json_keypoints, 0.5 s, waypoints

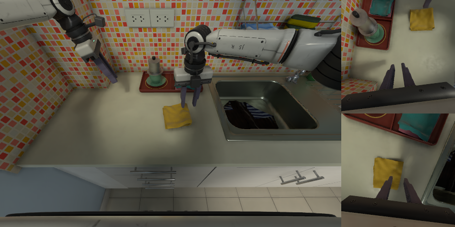R 529 -79 79, 0 -1 -100, 15 -99 1, 40. L 619 255 150, 6 -24 -97, -96 -27 0, 24. Base. Head 0 50. Camera 147 0 470, 64 0 -77, 0 -100 0
{"right": {"points": [528.3, -78.6, 199.1, 524.2, -49.7, 78.9, 533.0, -109.3, 79.4]}, "left": {"points": [611.1, 284.0, 266.4, 597.5, 248.9, 150.3, 639.9, 260.9, 150.1]}, "base": [0.0, 0.0, 0.000], "head": [0.001, 0.878]}

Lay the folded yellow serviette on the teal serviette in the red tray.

{"right": {"points": [528.4, -81.2, 135.3, 524.6, -51.6, 15.2, 532.9, -111.3, 15.4]}, "left": {"points": [611.0, 284.2, 266.4, 597.4, 249.2, 150.3, 639.8, 261.1, 150.1]}, "base": [0.0, -0.1, 0.000], "head": [0.001, 0.877]}
